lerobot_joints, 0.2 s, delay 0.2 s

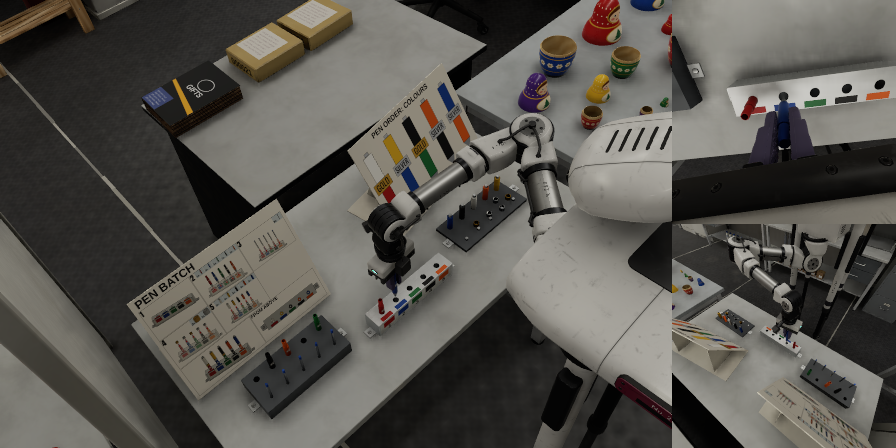R joints 49 99 -93 130 -85 82 -104, 594 102 126, 0 0 -100, 8 -100 0, 13. Torso joints 659. Base. Camera -41 640 1362, 54 -35 -77, -66 -74 -13
{"j1.pos": 48.6, "j2.pos": 99.3, "j3.pos": -92.6, "j4.pos": 129.9, "j5.pos": -84.6, "j6.pos": 82.3, "j7.pos": -104.1, "grip.pos": 12, "t1.pos": 659.3, "forward.pos": 0.0, "left.pos": 0.0, "turn_left.pos": 0.0}

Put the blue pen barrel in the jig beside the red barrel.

{"j1.pos": 48.2, "j2.pos": 98.1, "j3.pos": -95.2, "j4.pos": 130.0, "j5.pos": -87.1, "j6.pos": 81.1, "j7.pos": -103.6, "grip.pos": 0, "t1.pos": 659.3, "forward.pos": 0.0, "left.pos": 0.0, "turn_left.pos": 0.0}
